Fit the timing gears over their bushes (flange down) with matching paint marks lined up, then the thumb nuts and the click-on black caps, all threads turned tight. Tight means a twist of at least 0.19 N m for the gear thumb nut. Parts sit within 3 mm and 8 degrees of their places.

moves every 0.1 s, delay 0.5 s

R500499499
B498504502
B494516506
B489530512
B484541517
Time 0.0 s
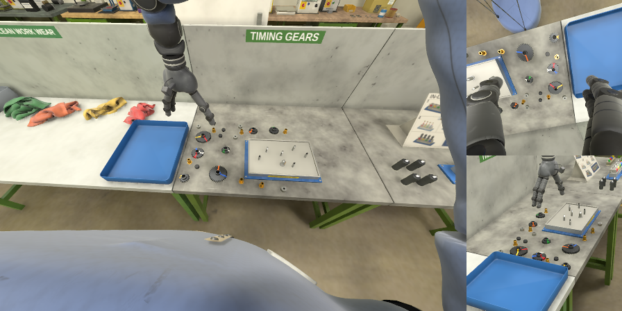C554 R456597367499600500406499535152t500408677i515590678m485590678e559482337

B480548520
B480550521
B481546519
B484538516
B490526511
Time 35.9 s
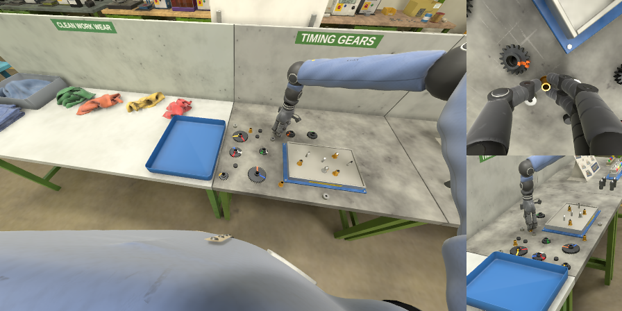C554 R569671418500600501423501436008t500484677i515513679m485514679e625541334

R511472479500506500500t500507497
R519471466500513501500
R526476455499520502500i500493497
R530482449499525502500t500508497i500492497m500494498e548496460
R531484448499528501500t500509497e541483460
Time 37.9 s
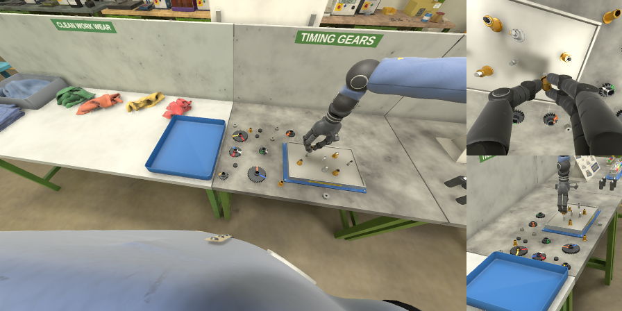C554 R596651372496600500400496500005t500486676i515513678m485513678e667528295

R499509499500500499500
R499510499
R499510499
R499511499
R499511500
R499509500t500507497i500493498m500495498
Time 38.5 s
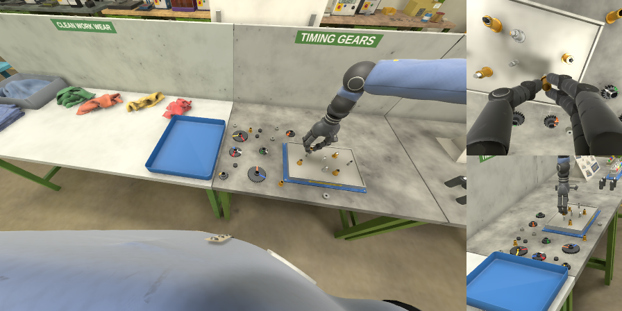C554 R597653372497600499400497500005t500486676i515513678m485513678e666529296

R499507499t500506497i500494498m500496498
R499504499
R499502499
Re499499501
hold
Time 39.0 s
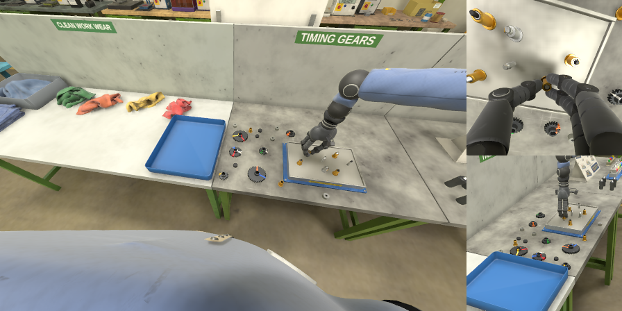C554 R597660372498600499400498500004t500486676i515513678m485513678e666533297

hold
hold
Rt500503499i500497499m500498499
Rt500499500i500499500m500499500
Rt500498500i500502500m500501500
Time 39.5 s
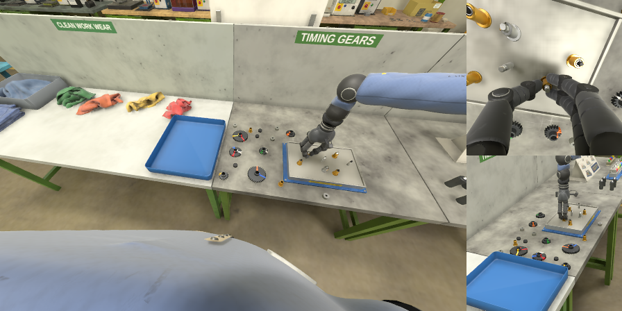C554 R597662372498600499400498500005t500486676i515513678m485514677e665535298

Rt500497500i500503500m500503500
Rt500497500i500504500m500504500
Rt500493500i500509500m500509500
Rt500491500i500511499m500512500
Ri500508499m500507500
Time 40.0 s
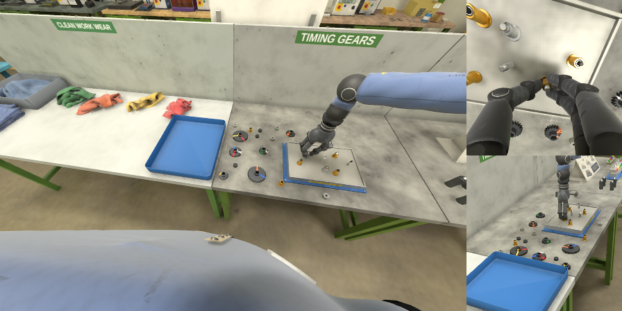C554 R597662372498600499400498500007t500485676i515514679m485514678e665534298

R498498500t500496500i500503500
Rt500498500
R498494499
R498486498
R493477493500501500500
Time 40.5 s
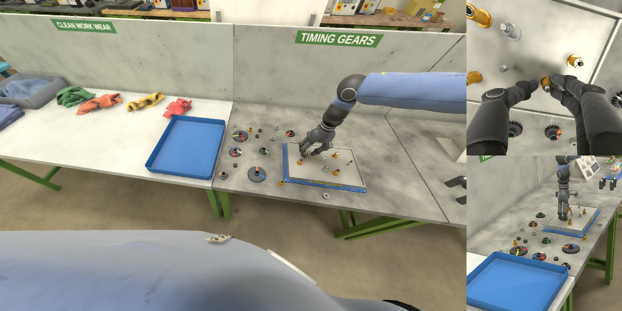C554 R597662372498600499400498500026t500476676i515524678m485525678e665534298

R484470485500504500500
R473474476500508499500
R463488466500513499500e498493502
R458499462500516499500e491485509
R457503461499517499500e487488514
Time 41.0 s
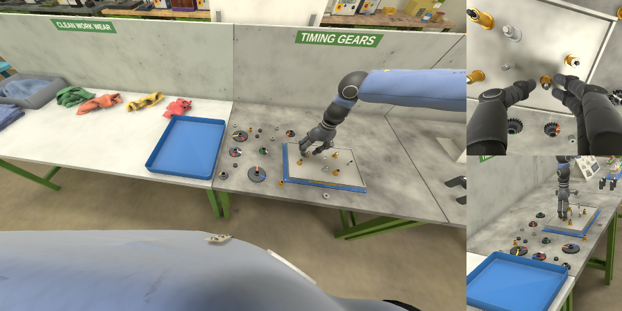C554 R596659371498600499400498500030t500473676i515525678m485526678e666533297

R457505460499517500500e489501514
R457506459500517500500e489509516
R461510462500516500500e486513519
R466518468500513500500
R476522478499508500500
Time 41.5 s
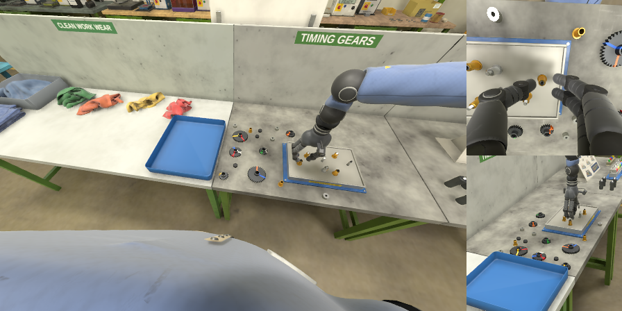C554 R579651355499600501402499522030t500473676i515525678m485526678e664526298

R487521488499504500500
R495515496
R499507498
R499502500
R499500500
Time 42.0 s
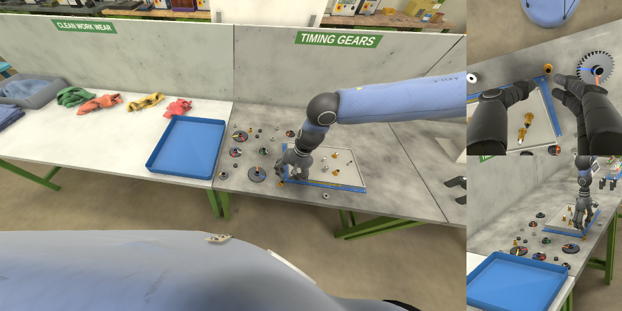C554 R559659335500600501412499548030t500473676i515525678m485526678e656530309

hold
hold
R499504499
R498508499t500503500i500496500m500497500
R498510500t500504500i500495500m500496500
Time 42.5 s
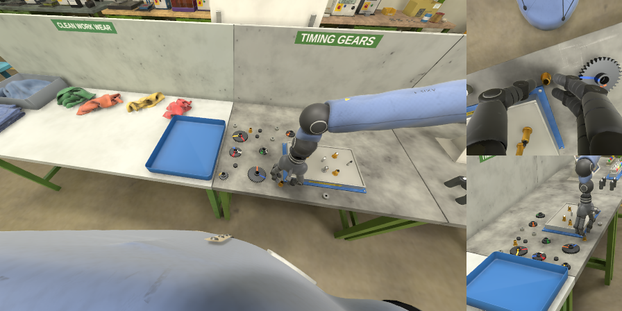C554 R557665334500600501414499550030t500473676i515525678m485526678e653536312

R499510500t500504500i500495500e501506500
R499508499t500504500i500495500m500496500
R499505499t500504500i500495500m500496500
Rt500504500i500495500m500496500
Rt500504500i500495500m500496500
Rt500504500i500495500m500496500
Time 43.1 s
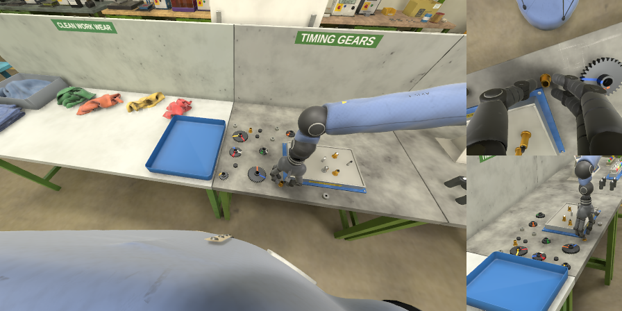C554 R557668334500600501414499550025t500475676i515523678m485524678e653539313

Rt500504501i500495500m500496501
Rt500504501i500495500m500496501
Rt500499500i500494500m500500501
Rt500503499i500498499m500498499
R499498500t500507497i500496498m500495498
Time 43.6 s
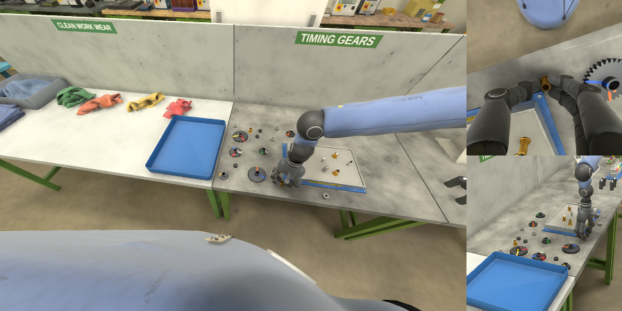C554 R557671334500600501414499550013t500482676i515515678m485518678e653541313

R499496500t500509496m500494497
R499487500i500496498
R501476501i500495498m500493498
R511465505500503500500t500507498m500493498
R524461511500506500500e521471472
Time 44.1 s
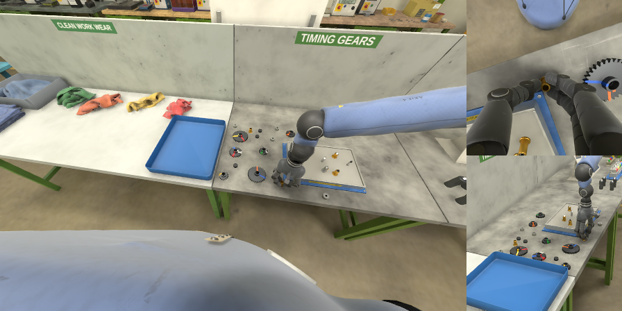C554 R557671334500600501414499550007t500483677i515510679m485515679e653540313

R538469519500509501500i500494498m500492497e529478462
R549482524500512501500t500509497m500491497e532491458
R554490527501514501500t500509496i500494497e528497460
R554493528501514500500
R554492528501513500500t500509496m500491496
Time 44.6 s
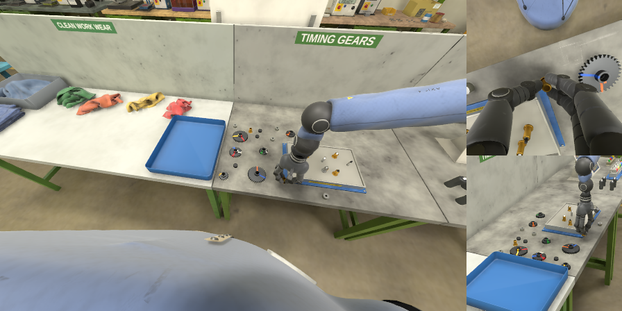C554 R560661335500600501414499552004t500486676i515510678m485515678e656534310

R553492527501513500500
R551494525501512500500e514500476
R546496523500509500500
R533499517501505500500
R519503510501502499500
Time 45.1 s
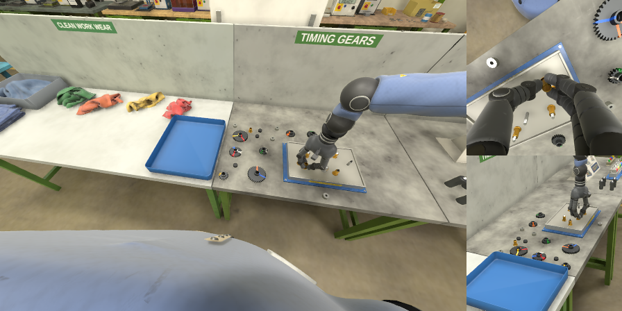C554 R586651349498600502428497569003t500487676i515509677m485515679e670527290

R508503504
R501502501
hold
R498499499
Ri500496499m500490496
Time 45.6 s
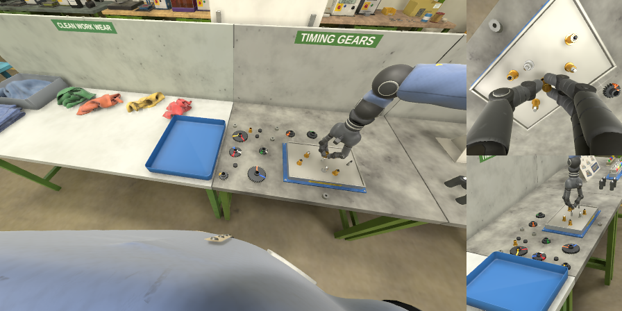C554 R612649362496600503442496582003t500487676i515508677m485515678e677527278

hold
hold
hold
hold
hold
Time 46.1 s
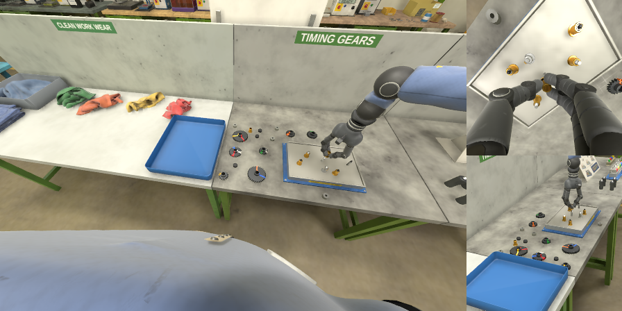C554 R615651363497600503443496582003t500487676i515508677m485515678e677528278

R498498499
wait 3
R498500499
R498502499501500500500
R498503498502500501500
R498503498
R498505498
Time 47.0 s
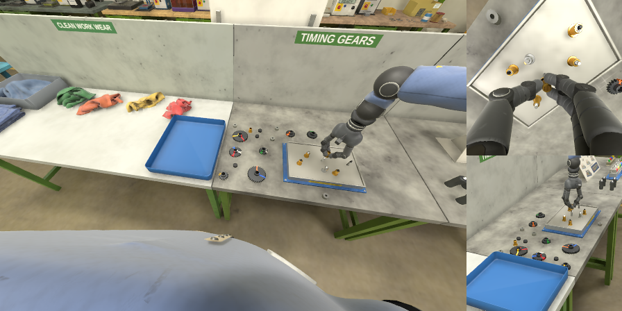C554 R614651363497600503443496582003t500487676i515508677m485515678e677528278

R498507499
R499510499
R499511499
R499511500e500506502
R499510500t500507497i500498499e499504503
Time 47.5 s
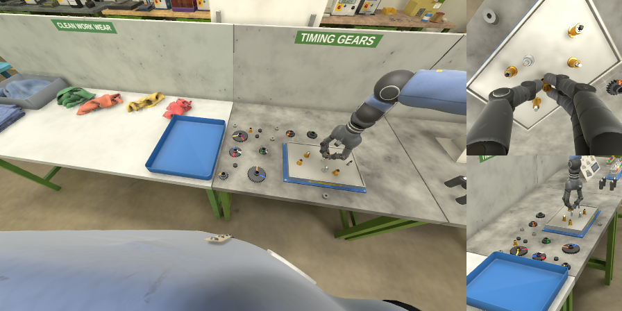C554 R614653363496600505443494582003t500487676i515508677m485515678e678530277

R498508499t500506498i500499500m500491497
R498507499
R499505499
R499503499t500507497i500498499
Rt500506497
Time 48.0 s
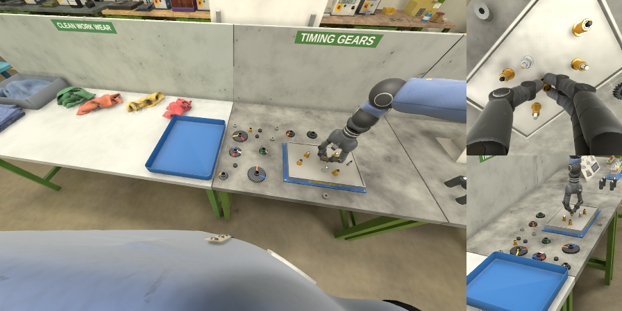C554 R614659363496600505443494582003t500487676i515508678m485515678e677533278

hold
Rt500507497m500490496
hold
Rt500505498m500493497
Rt500502499i500499500m500498499
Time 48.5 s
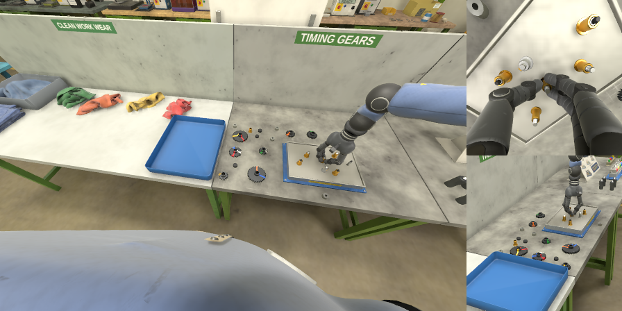C554 R614663362496600505443494582003t500486676i515509678m485515678e677535279

Rt500499500i500501500m500501500
Rt500498500i500502500m500502500
Rt500497500i500504500m500503500
Rt500496500i500505500m500504500
R498498500t500489500i500517500m500511500
Ri500516500
Ri500510500m500504499
Rm500500499
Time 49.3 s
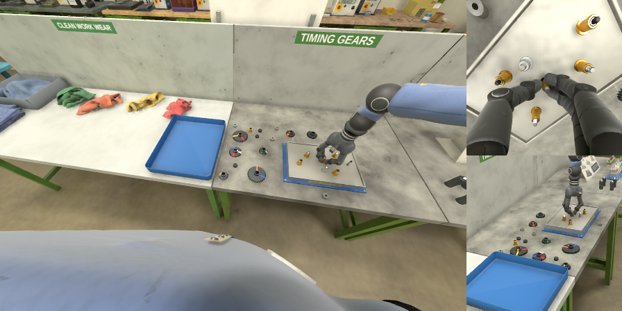C554 R614663362496600505443494582006t500485676i515509678m485517678e677535279

R499497499m500498500
R499489500
R497480501
R489469506500501500500
R479464513500502499500e489482515
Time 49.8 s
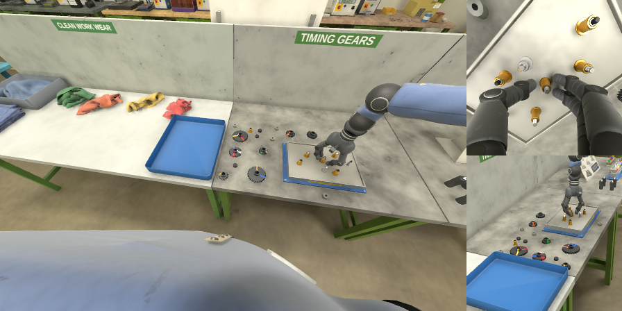C554 R614663362496600505443494582030t500474676i515526678m485527678e677535279

R465474523499504499500e479486533
R454489531499505500500e471494545
R450499535499506500500
R451502534499508499500
R451503533500508499500e464507546
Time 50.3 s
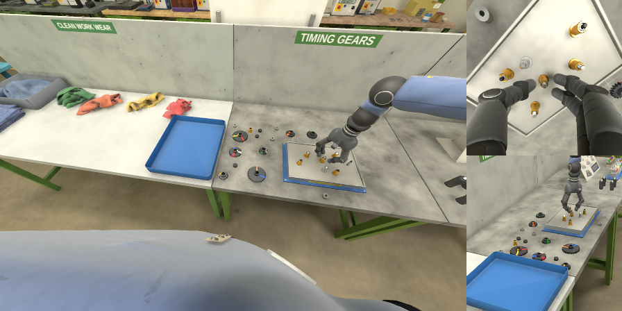C554 R612655364496600505443493582030t500473676i515526678m485525678e677531279

R450502533500507500500e461506544
R449502533500507500500e460509542
R449503533500508500500e458510540
R451503534500508500500e456510538
R451503534500507499500e454510536
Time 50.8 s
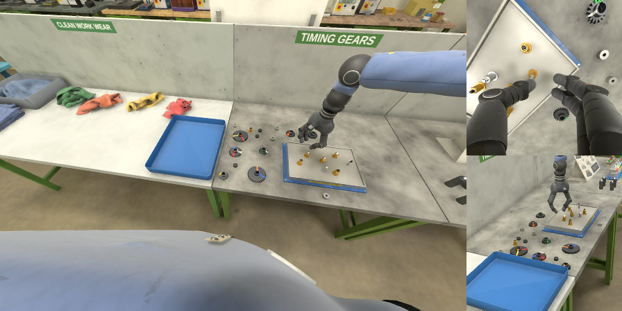C554 R589649380498600503452496588030t500473676i515526678m485525678e661527302

R451503532500507499500e453509533
R451503532500507500500e447496531
R451502533500507500500e444494529
R452502533500507499500e444504527
R455511529501506499500e450516523
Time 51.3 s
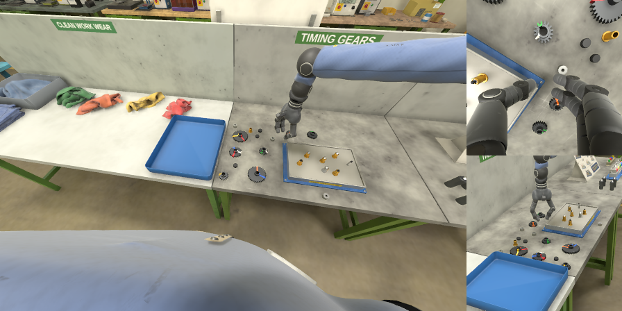C554 R562651398498600502466498594030t500473676i515526678m485525678e637531325

R463519524501504500500e458521518
R477521515e471521512
R490519506e486517506
R498513501
R500505499501500500500
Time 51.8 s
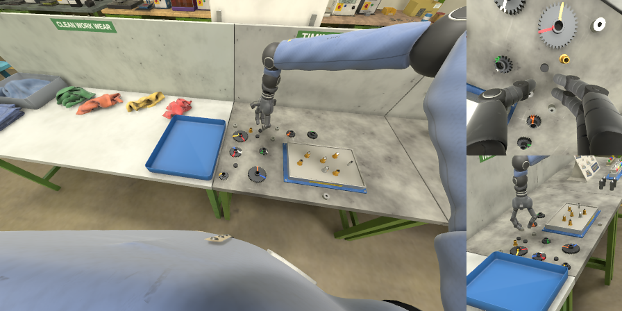C554 R536654416499600500479500598030t500473676i515526678m485525678e607531342

hold
R499500499
hold
hold
hold
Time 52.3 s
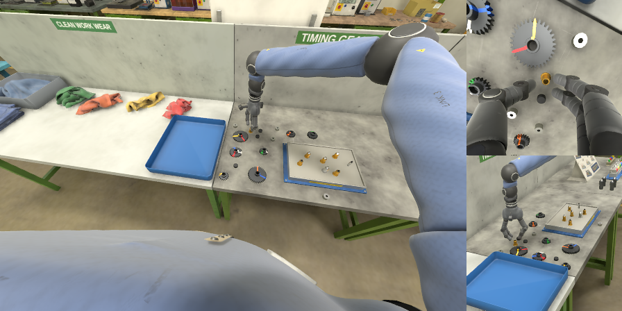C554 R525664424499600500482500598030t500473676i515526678m485525678e594539348

hold
hold
R500499499
hold
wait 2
R499503499
